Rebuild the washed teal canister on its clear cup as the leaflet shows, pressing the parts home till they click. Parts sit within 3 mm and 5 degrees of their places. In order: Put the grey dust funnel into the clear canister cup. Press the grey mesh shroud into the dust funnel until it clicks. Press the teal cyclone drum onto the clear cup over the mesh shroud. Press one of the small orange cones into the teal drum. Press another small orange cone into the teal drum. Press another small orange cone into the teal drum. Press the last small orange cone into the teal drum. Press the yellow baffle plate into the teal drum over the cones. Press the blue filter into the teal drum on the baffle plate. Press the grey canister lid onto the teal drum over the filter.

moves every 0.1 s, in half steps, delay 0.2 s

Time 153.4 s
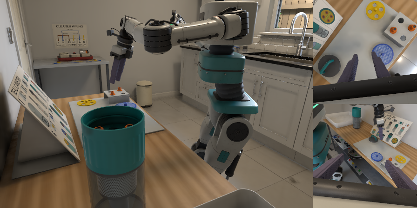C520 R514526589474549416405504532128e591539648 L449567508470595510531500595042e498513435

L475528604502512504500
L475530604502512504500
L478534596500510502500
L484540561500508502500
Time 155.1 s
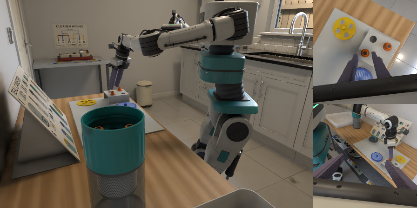C520 R514526589474548416405504532128e591539648 L440587542470594514544500590042e495520466

L492524505
L496512500
L498504500
hold
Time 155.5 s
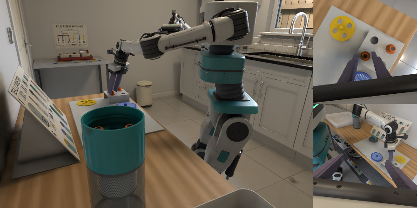C520 R514526589474548416405504532128e591539648 L438593543470594514544500590042e496522469

L500500500500500500460
L500500500500500500460
L500500500500500500460
L500500500500500500468
L500500500
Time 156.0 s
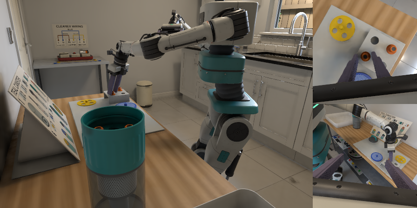C520 R514526589474548416405504532128e591539648 L438593543470594515544500590021e496522469

hold
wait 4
L500474500
L500446500
L500418498
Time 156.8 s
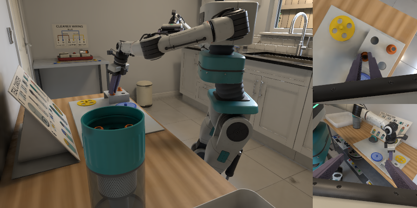C520 R514526589474548416405504532128e591539648 L438589543469594515544500590019e496522469

L501402492
L504398474500496500500
L509406451500488500500
L515428425500478498500
